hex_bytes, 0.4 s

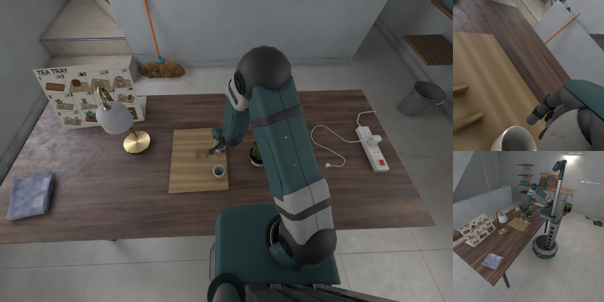R -39 783 490, 0 100 0, -41 0 91, 44, tips 15 6 124, 15 87 125, 6 43 74. Base. Head 0 60. Camera 848, 0 87 50, 100 0 0

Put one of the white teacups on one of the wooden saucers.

8048008678008008008B3800800800800800800800800800800800800800800
